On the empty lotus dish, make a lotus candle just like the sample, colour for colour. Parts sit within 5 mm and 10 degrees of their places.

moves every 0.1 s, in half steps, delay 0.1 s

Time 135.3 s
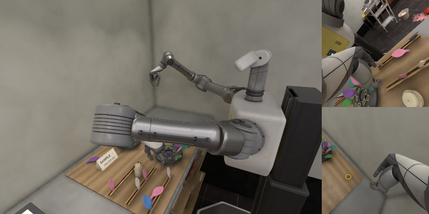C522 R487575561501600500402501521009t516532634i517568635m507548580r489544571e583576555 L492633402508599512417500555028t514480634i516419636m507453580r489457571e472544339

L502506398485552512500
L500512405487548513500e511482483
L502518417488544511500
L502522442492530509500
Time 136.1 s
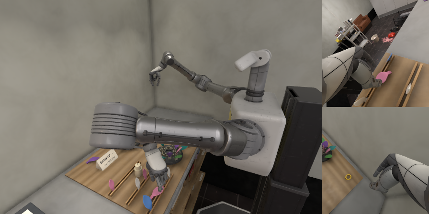C522 R487575561501600500402501521009t516532634i517568635m507548580r489544571e583576555 L492639378500600501446500584028t514480634i516419636m507453580r489457571e475542333

hold
hold
L501520498
L500540500
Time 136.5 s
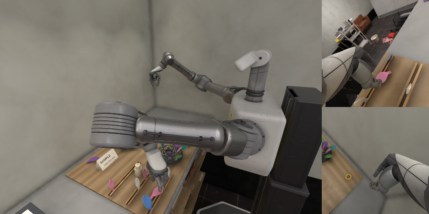C522 R487575561501600500402501521009t516532634i517568635m507548580r489544571e583576555 L492640378500600500446500584028t514480634i516419636m507453580r489457571e474543334

L501546498
L501536498
L503522499
L502512501
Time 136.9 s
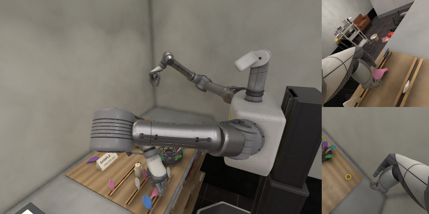C522 R487575561501600500402501521009t516532634i517568635m507548580r489544571e583576555 L492648379500600500446500584028t514480634i516419636m507453580r489457571e472548336

L497504508
L495500516
L493498522
L494500524
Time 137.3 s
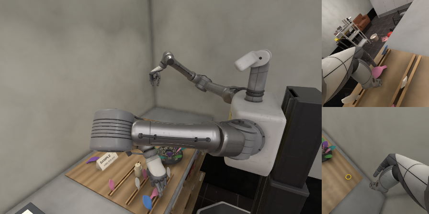C522 R487575561501600500402501521009t516532634i517568635m507548580r489544571e583576555 L491649381500600500446500584030t514480634i516413636m507453580r489457571e471548339

L492500523i501507499
L492498523i501511499
L493498517i502516499
L496496509i502521499
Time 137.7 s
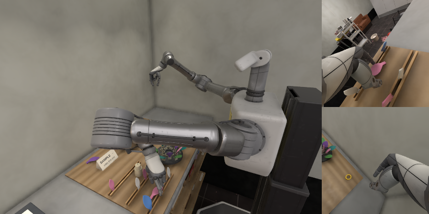C522 R487575561501600501402501521009t516532634i517568635m507548580r489544571e583576555 L490648385500600500446500584031t514480634i515413635m507453580r489457571e470549343

L499486497i501512499
L503470492i500501500e508478491
L505458492i500495501
L505456496
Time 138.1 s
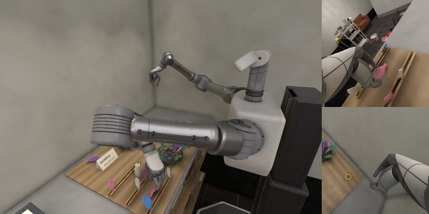C522 R487575561501600500402501521009t516532634i517568635m507548580r489544571e583576555 L490643385500600500447500584026t514479634i517423635m507453580r489457571e471545341

L501470498i500496500
hold
hold
hold
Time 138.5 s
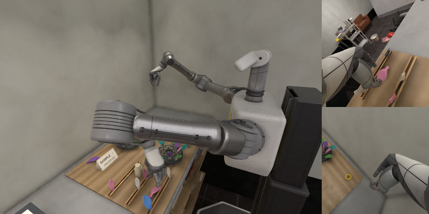C522 R487575561501600500402501521009t516532634i517568635m507548580r489544571e583576555 L489640385500600500447500585028t514479634i517419635m507453580r489457571e472543340

L500496493496492502500t501497500i500501500
L497494486491484506500t501494500i500504500
L493492478486472510500t502491500i500508500
L489492473481466511500t501495500i500510500
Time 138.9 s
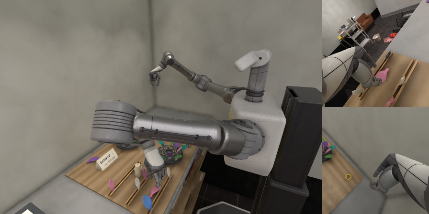C522 R487575561501600500402501521009t516532634i517568635m507548580r489544571e583576555 L489639382496600494438502578020t515474634i517423635m507453580r489457571e473543339

L490500479485470509500t501496500i500504500
L494510487490482505500t501497500i500504500
L498508492495492504500t500497499
L501502496t501487497i502513497m500500498r500499498
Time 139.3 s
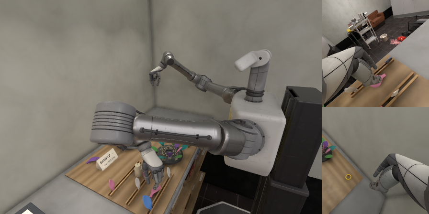C522 R487575561501600500402501521009t516532634i517568635m507548580r489544571e583576555 L487640379493599485426505567012t515469634i517429635m507453580r489457571e472544339

Lt500499500i499501500m499500500r500500501
L503500499500500500500t500497499i500504499r500500501
L501502498t499505502i499495502
L501520498m500500501
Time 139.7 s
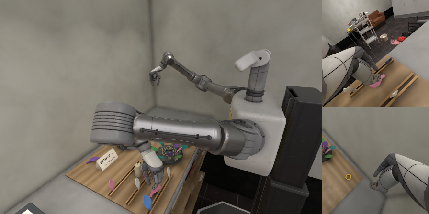C522 R487575561501600500402501521009t516532634i517568635m507548580r489544571e583576555 L487640379493599485426505567005t516465633i517434635m506453580r489457571e472544339

L501538498i499497501
L503542499t500501500e489524521
L503536499e491516518
L501522498
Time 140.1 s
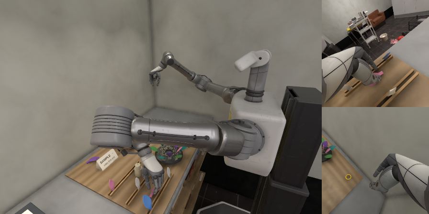C522 R487575561501600500402501521009t516532634i517568635m507548580r489544571e583576555 L487648379493599485426505567010t516468634i516431636m506453580r489457571e470548342

L500512500
L493508503
L488506507
L485506509
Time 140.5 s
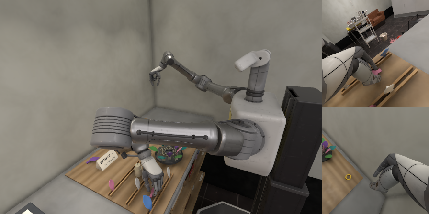C522 R487575561501600500402501521009t516532634i517568635m507548580r489544571e583576555 L485651380493599485426505567010t516468634i516431636m506453580r489457571e470550343

L485504509
L491502506
L499498502
L504486498
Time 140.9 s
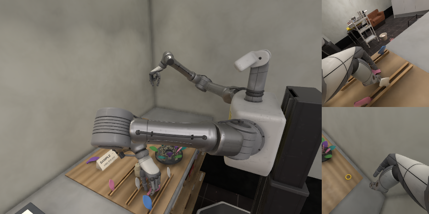C522 R487575561501600500402501521009t516532634i517568635m507548580r489544571e583576555 L483651381493599485426505567009t516468634i516431636m506453580r489457571e469550344

L505468496
L505450496
L505442496
L504458498
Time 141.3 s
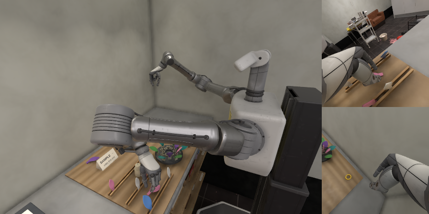C522 R487575561501600500402501521009t516532634i517568635m507548580r489544571e583576555 L484642381493599485426505567010t516468634i516431636m506453580r489457571e471545341

hold
L501498498
hold
L502502497
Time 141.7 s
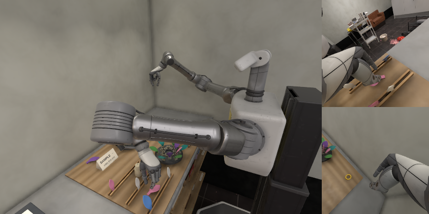C522 R487576561501600500402501521009t516532634i517568635m507548580r489544571e583576555 L484640381493599485426505567010t516468634i516431636m506453580r489457571e472544340

L505520496500502500500
L506540494500504500500
L502546497
L501542498e490522520
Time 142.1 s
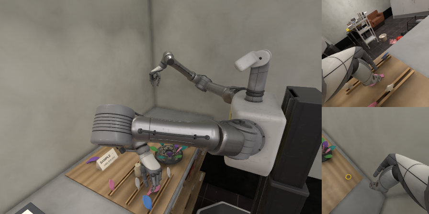C522 R487575561501600500402501521009t516532634i517568635m507548580r489544571e583576555 L484647380493599485427505569010t516468634i516431636m506453580r489457571e470548342

L501528498502500501500
L502516497
L503506499
hold
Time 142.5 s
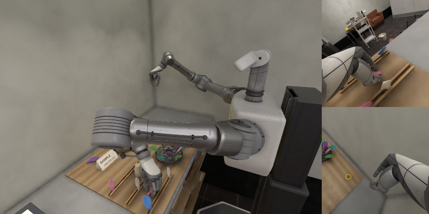C522 R487575561501600500402501521009t516532634i517568635m507548580r489544571e583576555 L484651380493599485427505569009t516468634i516431636m506453580r489457571e469550344

hold
hold
Lt500497500i500504500
Lt501496500i501506500
Li501506500
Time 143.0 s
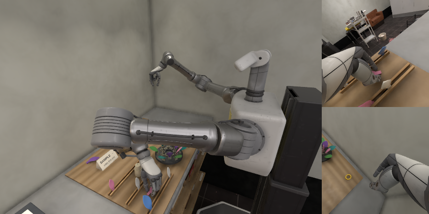C522 R487575561501600500402501521009t516532634i517568635m507548580r489544571e583576555 L484651380492599486427504569006t516466634i517434636m506453580r489457571e469550344

L501500498t501496500i501506500
Lt500496500i500506500
Lt500498500i500501499
Lt500496499i501505498m500500499r500500499
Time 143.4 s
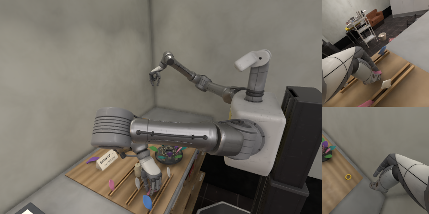C522 R487575561501600500402501521009t516532634i517568635m507548580r489544571e583576555 L484651380492599486427504569002t516464635i517438636m506453580r489457571e469550344

Lt500494498i501507497m500500496r500500497
Li501507498
Lm500500497r500500497
L501494498t500494498m500500497r500500497
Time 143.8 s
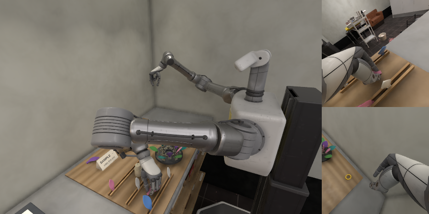C522 R487575561501600500402501521009t516532634i517568635m507548580r489544571e583576555 L484651380493599486427505569002t516464634i517440635m507453577r489457568e469550344

L501484498m500500497r500500497
L502472504502510497500
L507466512506524494500m500500497r500499498
L507464522508540491500
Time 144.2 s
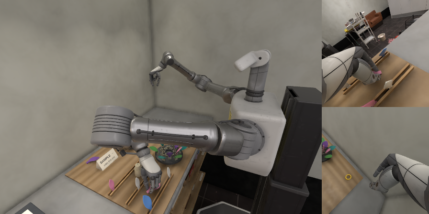C522 R487575561501600500402501521009t516532634i517568635m507548580r489544571e583576555 L484647381494599488433505574002t516464634i517440635m507452573r489456565e470547343

L509460527509552487500
L508456532508558484500
L510456533507558483500e504472534
L510460533505560482500e504474538
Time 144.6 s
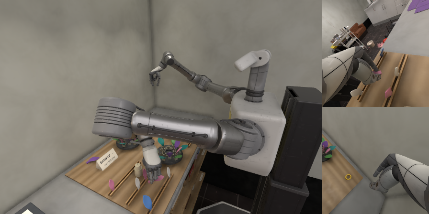C522 R487575561501600500402501521009t516532634i517568635m507548580r489544571e583576555 L486638388501600495467505594002t516464634i517440635m507452572r489456564e471542348

L509462534503560481500e502480537
L508466536502560482500e503484540
L508474536500560481500e502486544
L509478534498560482500
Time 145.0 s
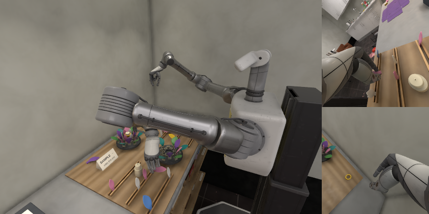C522 R487575561501600500402501521009t516532634i517568635m507548580r489544571e583576555 L488632396513599494511505599002t516464634i517440635m507452572r489456564e472538356

L510480535495560482500
L510484535492560483500
L509488537492560483500
L511492538491560485500
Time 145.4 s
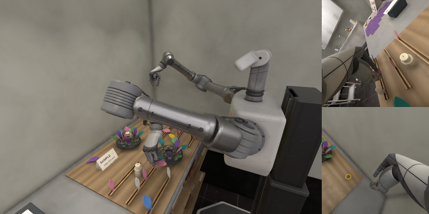C522 R487575561501600500402501521009t516532634i517568635m507548580r489544571e583576555 L490628403521596481553505585002t516464634i517440635m507452572r489456564e472536366

L513496539488560485500e516480570
L514498538486560488500e527468580
L512498537485560490500e526476574
L514500538485560490500e521492566
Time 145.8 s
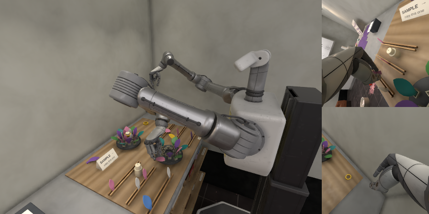C522 R487576561501600500402501521009t516532634i517568635m507548580r489544571e583576555 L492628411518591463584505554002t516464634i518440635m507452572r489456564e477532381

L514504538484560492500e518498564
L515506536483560493500e522500565
L516506534482560495500
L517508535482560498500
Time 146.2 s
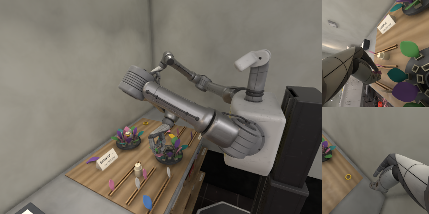C522 R487576561501600500402501521009t516532634i517568635m507548580r489544571e583576555 L494629418503584446599505513002t516464634i518440635m507452572r489456564e481531395

L517508535483560501500
L517512535482560502500
L517514533482560505500
L518518531484560506500
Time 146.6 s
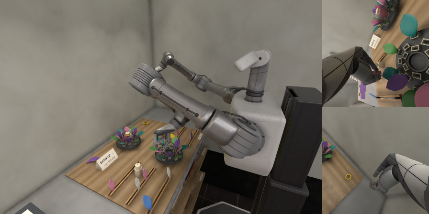C522 R487575561501600500402501521009t516532634i517568635m507548580r489544571e582576555 L496631426477576439595504469002t516464634i518440635m507452572r489456564e488532408

L518518531485560509500
L518520531485560509500
L517522528485560512500
L517522525490556512500
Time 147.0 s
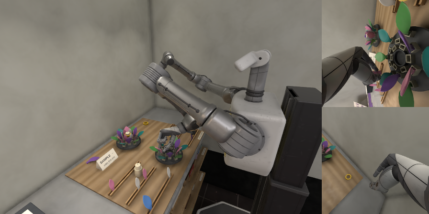C522 R487575561501600500402501521009t516532634i517568635m507548580r489544571e582576555 L499635433447566447573504431002t516464634i518440635m507452572r489456564e497533421

L515520522492548512500e528522542
L510520514495536508500e515524529
L506520506497520505500e507524519
L503514502499510502500
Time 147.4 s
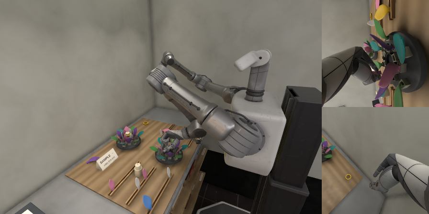C522 R487575561501600500402501521009t516532634i517568635m507548580r489544571e582576555 L500639437430560460552504415002t516464634i518440635m507452572r489456564e501538428

L503506499
hold
hold
hold
L498502499502498501500
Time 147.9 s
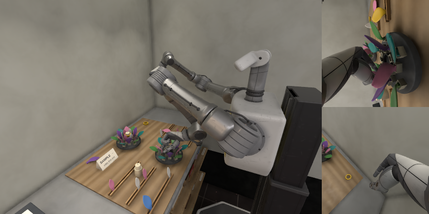C522 R487575561501600500402501521009t516532634i517568635m507548580r489544571e582576555 L500640438430560462550504414002t516464634i518440635m507452572r489456564e501538428

L496506502502498504500
L499508502
L503508499
L501506498
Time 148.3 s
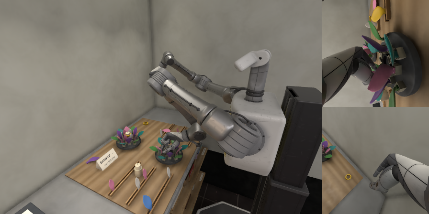C522 R487576561501600500402501521009t516532634i517568635m507548580r489544571e582576555 L500641438429559461551505414002t516464634i518440635m507452572r489456564e502541430

L499506497
hold
hold
hold
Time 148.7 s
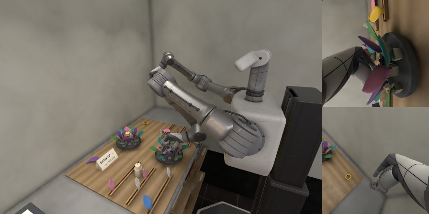C522 R487575561501600500402501521009t516532634i517568635m507548580r489544571e582576555 L500643438429559461551505414002t516464634i518440635m507452572r489456564e502541430

Lt500497499i500502499
L502500497499500502500t500499500i500501500
Lt500501500i500499500
L501500498501500498500
Lt500501500i500499500
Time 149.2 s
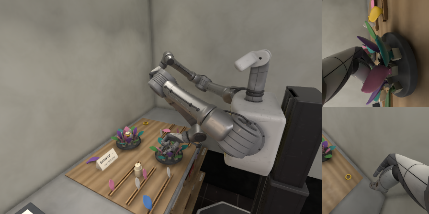C522 R487575561501600500402501521009t516532634i517568635m507548580r489544571e582576555 L500643438429558461551505414004t516465634i517439636m507452572r489456564e502542430

Lt500501500i500498500
Lt500502500
L502496497t500501500
L508480498i499497500m500501503r500501503
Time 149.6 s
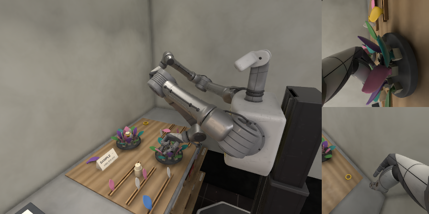C522 R487575561501600500402501521009t516532634i517568635m507548580r489544571e582576555 L500643438429559461551505414006t516467634i518437635m507452572r489456564e502541430

L511462498t500498500i499497500m500501506r500501505
L493446488r500501505
L467442474r500500504
L448456463m500500502
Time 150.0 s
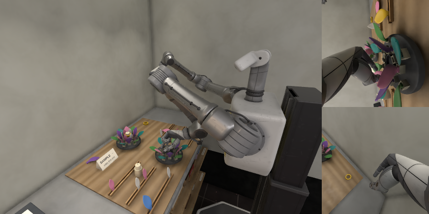C522 R487575561501600500402501521009t516532634i517568635m507548580r489544571e582576555 L499634437429559462551505414005t516465634i517434636m507454577r489457569e501531424

L443476460m500500502
L456502472
L478520486m500499501
L508520503
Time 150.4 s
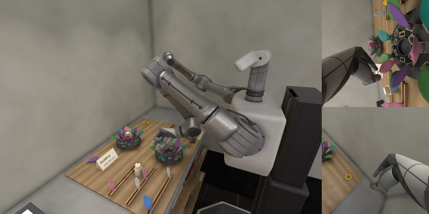C522 R487575561501600500402501521009t516532634i517568635m507548580r489544571e582576555 L489632431429559462551505414005t516465634i517434636m507454579r489457571e496528416

L527508513
L526500512
L512498503
hold
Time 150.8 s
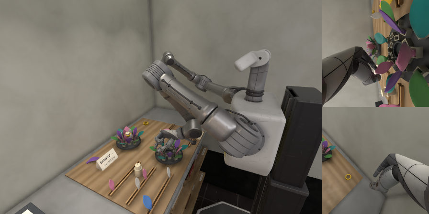C522 R487575561501600500402501521009t516532634i517568635m507548580r489544571e583576555 L493633433429559461551505414006t516465634i517434636m507453580r489457571e498531420

hold
hold
hold
L493488493t500503500i500497500
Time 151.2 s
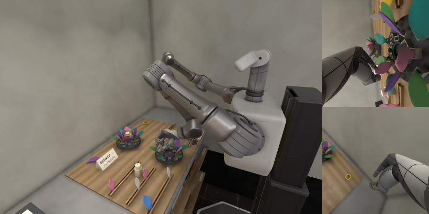C522 R487575561501600500402501521009t516532634i517568635m507548580r489544571e582576555 L493634433429559461551505414006t516465634i517434636m507453580r489457571e498531420

L480478487
L457468489503498495500
L434464495507496490500
L407476499510494485500
